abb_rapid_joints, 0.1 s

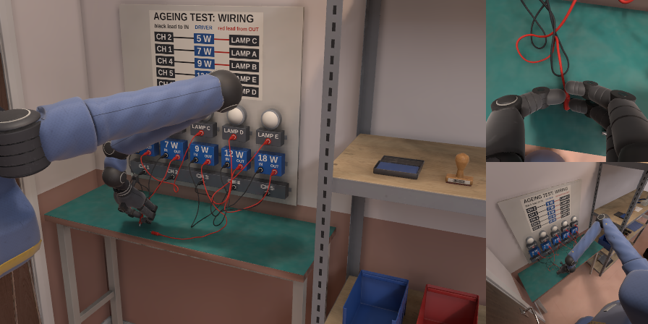R joints 99 30 -125 127 -58 -48 -94, 690 -96 29, 59 6 -81, 10 -100 -1, 1, tips 0 -14 158, 15 6 160, -15 14 160. Torso joints 687. Base. Camera -706 -1167 817, 86 41 -32, 43 -90 0
MoveAbsJ [98.6,29.5,-124.5,127.5,-58.2,-47.8,-94.4], vmax, fine, tool0;
g_MoveTo 1.0;
Set_thumb [0.0,-13.6,158.0];
Set_index [15.2,5.9,159.8];
Set_middle [-15.2,13.7,160.4];
Set_torso [686.7];
Set_base [0.0,0.0,0.0];

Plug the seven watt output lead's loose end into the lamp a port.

MoveAbsJ [100.6,29.5,-123.6,128.7,-60.4,-46.0,-92.2], vmax, fine, tool0;
g_MoveTo 0.0;
Set_thumb [0.0,-7.3,154.3];
Set_index [15.2,1.0,156.9];
Set_middle [-15.2,6.7,157.4];
